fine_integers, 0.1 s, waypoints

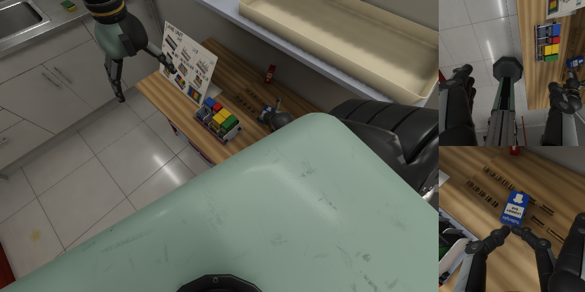R 375 -485 128, 50 -39 -77, -60 -80 2, 0, tips 0 -12 145, 23 102 130, 0 6 147, -23 102 130. L 484 -39 503, 0 0 -100, 0 -100 0, 126, tips 0 76 145, 23 -74 147, 0 -74 147, -23 -74 147. Base. Head -31 66. Camera 104 -32 819, 35 -21 -91, -52 -86 0
37547,-48511,12810,26185,-8664,9339,39,0,-1195,14480,2303,10226,12955,0,614,14661,-2303,10221,12953,48360,-3866,50321,-31407,-5,29,12610,0,7573,14487,2303,-7402,14656,0,-7402,14656,-2303,-7403,14656,0,0,0,-5426,11511

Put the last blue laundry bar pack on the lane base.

37726,-48672,12789,26078,-8883,9278,0,0,-697,14479,2303,10289,12922,0,421,14644,-2303,10279,12951,48464,-3984,50273,-31415,-3,17,12610,0,7573,14487,2303,-7402,14656,0,-7402,14656,-2303,-7403,14656,-6,-4,1,-5403,11411
